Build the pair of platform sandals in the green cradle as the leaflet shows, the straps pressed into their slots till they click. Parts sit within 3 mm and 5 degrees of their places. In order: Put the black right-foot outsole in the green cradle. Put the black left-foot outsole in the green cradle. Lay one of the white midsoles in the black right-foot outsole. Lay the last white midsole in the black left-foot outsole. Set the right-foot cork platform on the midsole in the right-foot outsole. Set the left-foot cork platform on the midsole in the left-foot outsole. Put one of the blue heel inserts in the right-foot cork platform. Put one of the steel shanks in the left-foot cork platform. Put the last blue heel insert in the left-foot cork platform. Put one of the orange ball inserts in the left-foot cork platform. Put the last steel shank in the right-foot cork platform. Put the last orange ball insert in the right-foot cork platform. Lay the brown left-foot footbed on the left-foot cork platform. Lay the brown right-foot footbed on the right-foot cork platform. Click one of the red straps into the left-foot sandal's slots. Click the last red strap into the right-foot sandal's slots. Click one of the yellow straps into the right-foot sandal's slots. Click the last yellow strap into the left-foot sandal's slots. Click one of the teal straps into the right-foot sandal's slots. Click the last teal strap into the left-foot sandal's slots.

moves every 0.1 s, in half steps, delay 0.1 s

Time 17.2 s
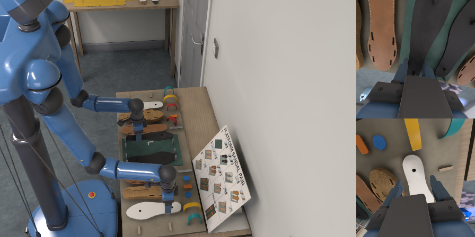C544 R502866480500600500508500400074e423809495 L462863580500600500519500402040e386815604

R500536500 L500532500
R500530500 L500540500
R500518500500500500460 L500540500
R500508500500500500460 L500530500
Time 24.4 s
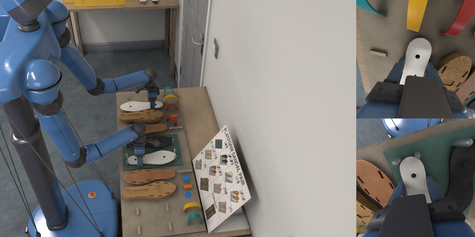C544 R466873551499600500492500600058e399815507 L476874657500600500521500402059e404810622

hold
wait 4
R500500500500500498515 L500484500
R500500498 L500466500
R500502498500502498500 L500446500
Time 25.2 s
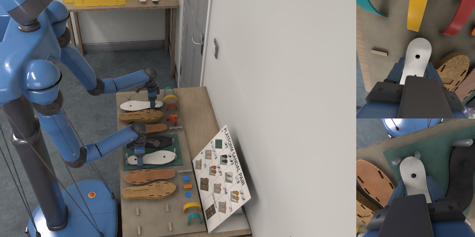C544 R466873551500600500492500600058e399815507 L476872657501600500521500402059e404810622

R500500500 L500432498500502502500
R500490500 L497438486500516502500
R499482496500504500500 L494456473500532500500
R499478486500524500500 L491476453500556500500
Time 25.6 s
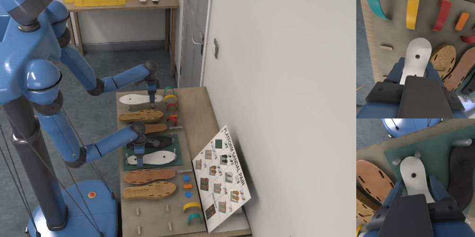C544 R466872551500600500494500600073e399815507 L476859655500600500512500401059e404810621

R499478474500548500500 L487488435500574502500
R500486459500572500500 L486494429500582502500
R500492447500588500500 L485496427498584500500
R499494443500596500500 L485498427498584500500
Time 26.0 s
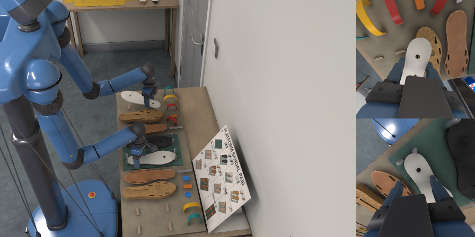C544 R466868544500600500535500594073e397815505 L473856641500600501458501409059e400812616

R499494445500598500500 L488498429500584500500
R499494445500598500500 L488498429500584500500
R499492445500598500500 L486498429498586500500
R499494445498600500500 L486496429498586500500
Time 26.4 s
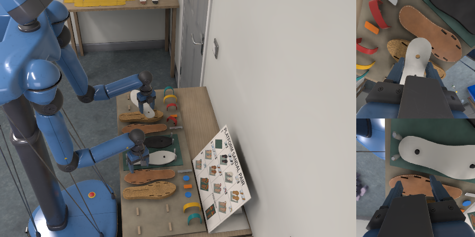C544 R466867531500600500589500545073e392816502 L470856625500600500412500453059e394814611

R501494445498600500500 L485496427500584500500
R499494443500598500500 L487498427500584500500
R499494443500598500500 L488498429500584500500
R499494445500598500500 L486496429500584500500
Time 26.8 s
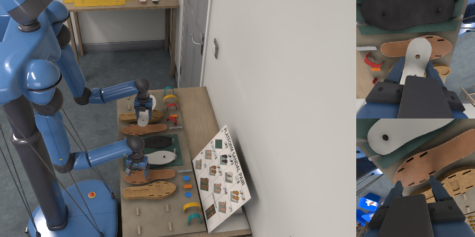C544 R465866519500600500596500471073e389816500 L467855610500600500401500517059e390815608

R499492445498598500500 L486496429498584500500
R499494445498600500500 L488498429498584500500
R500494447500596500500 L488498429500584500500
R501494453500582500500 L486500429500582500500
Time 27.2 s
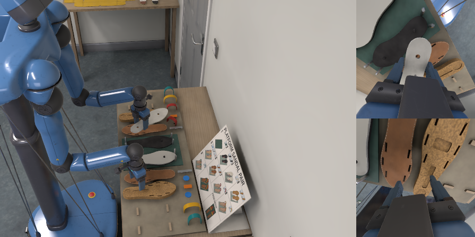C544 R465864507500600500549500413073e387816500 L465855594500600500431500573059e388815606

R500496461500566500500 L487504435498578500500
R499504476498542500500 L491518453498558500500
R500510490498520500500 L494530471500536500500
R500508498 L497532486500516500500
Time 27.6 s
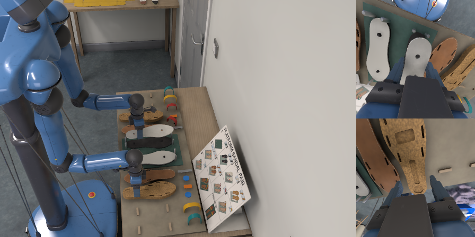C544 R465865500500600500509500400073e386816501 L462858581500600500475500597059e387815604

L499524496
L500512500
hold
hold
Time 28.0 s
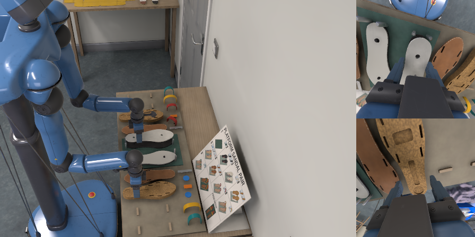C544 R465865500500600500508500400073e386816501 L462862580500600500479500598059e387815604

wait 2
R502508500 L500506498
R502518500 L499514496
R502530500 L500522498
R500536500 L500528500
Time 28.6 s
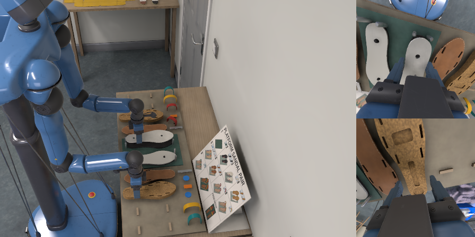C544 R466867500500600500508500400073e386816501 L462863580500600500479500598059e386815604

R500530500 L498534500
R500518500500500500460 L500536500
R500508500500500500460 L500528500
R500502500500500498460 L500516500
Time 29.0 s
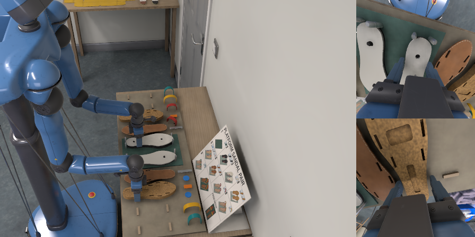C544 R466873500500600500508500400073e386816501 L462871580500600500479500598059e386815604

hold
hold
R498500500500500502460
R498500500500500502490 L500500500
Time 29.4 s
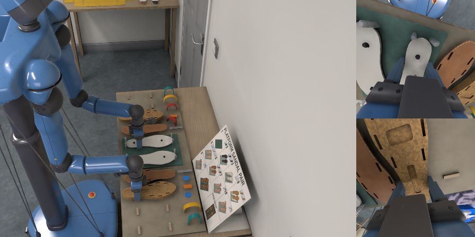C544 R466874500501600500508500400060e386816501 L462873580500600500479500598059e386815604

R498500500500500500490
R500500500500500500490
hold
hold
hold
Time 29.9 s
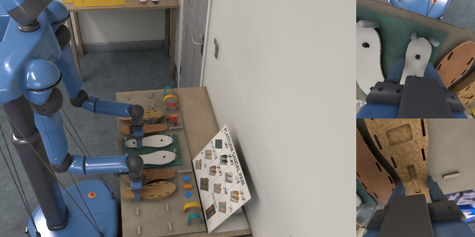C544 R466874500500600500508500400060e386816501 L462873580500600500479500598059e386815604

hold
R498486502 L500500500500502500515
R500472508
R500460533
R502454559 L500498500
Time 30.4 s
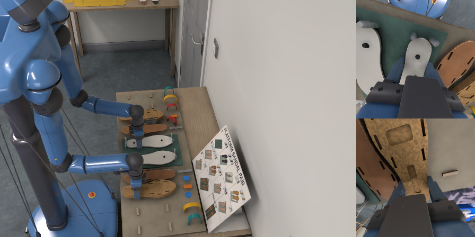C544 R466870501500600500508500400060e386816501 L462873580500600500480500598067e386815604

R502462583 L500490500498498498500
R502474600 L499482504498494498500
R501484606 L495482515500476500500
R501486606 L491484526500452502500
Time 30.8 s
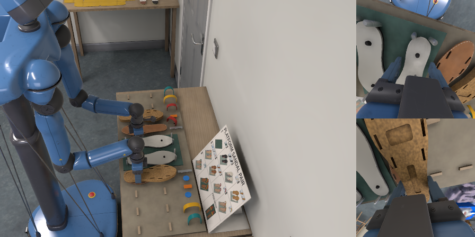C544 R466863520500600499508499400060e389816501 L462870581501600499476501597074e385815605

R501488608 L488488539500428500500
R501488606 L485492548500410500500
R500492592502502500500 L484494552500404500500
R501496573 L484494554500402502500
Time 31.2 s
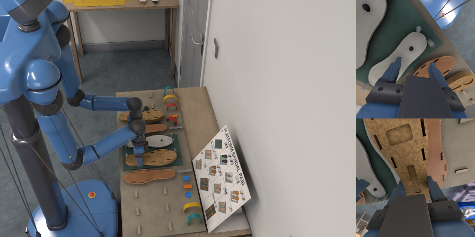C544 R466860543500600499508499400060e396815504 L459868590500600499427501568074e381816606

R500504543 L484492554500402502500
R502510518 L484492552500402500500
R501508504 L484494552502402500500
L482494553502400502500
